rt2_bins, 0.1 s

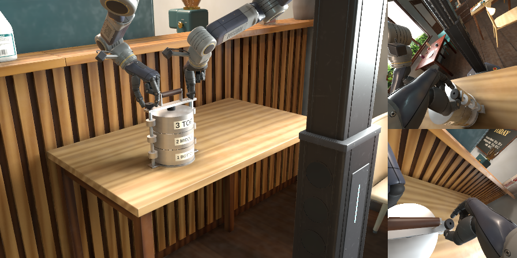R 484 -91 220, 11 -7 -99, 84 -53 13, 20, tips 16 22 125, 15 71 126, 6 44 67, -10 42 58, -22 41 52. L 486 84 219, -11 -5 -99, 89 43 -12, 18, tips 17 -25 124, 16 -70 126, 7 -45 63, -10 -43 57, -22 -41 51. Base. Camera -528 814 579, 70 -63 -34, -68 -74 -2

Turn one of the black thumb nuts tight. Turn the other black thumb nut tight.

0 128 128 128 128 128 128 204 128 128 128 128 128 128 128 128 128 128 126 129 128 128 129 128 128 128 128 128 128 206 128 128 128 128 128 128 128 129 130 128 129 130 128 129 129 128 128 128
